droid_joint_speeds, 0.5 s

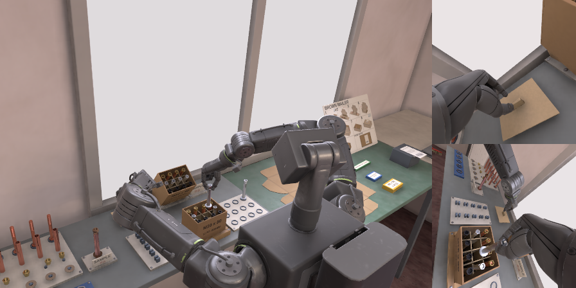R joints 122 42 -117 112 94 -43 25, 507 -79 200, 1 0 -100, 70 71 0, 3, tips 13 28 105, 13 49 106, 5 38 52, -8 35 47, -18 35 43. L joints 97 16 -123 59 70 -41 70, 724 125 64, 10 0 -100, -99 -10 -10, 9, tips 13 -24 105, 13 -54 106, 6 -36 63, -8 -34 56, -18 -33 50. Torso joints 655. Base. Camera -349 621 952, 68 -57 -46, -61 -79 8

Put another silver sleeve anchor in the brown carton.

[-0.12, -0.01, -0.09, 0.04, -0.24, 0.13, 0.14, 1.00, 0.000, 0.000, 0.000, 0.000, 0.000, 0.000, 0.000, 0.000, 0.000, 0.000, 0.000, 0.000, 0.000, 0.000, 0.000, 0.00, 0.00, 0.00, 0.00, 0.00, 0.00, 0.00, 0.89, 0.000, 0.000, 0.000, 0.000, 0.000, 0.000, 0.000, 0.000, 0.000, 0.000, 0.000, 0.000, 0.000, 0.000, 0.000, 0.001, 0.000, 0.000, 0.000]
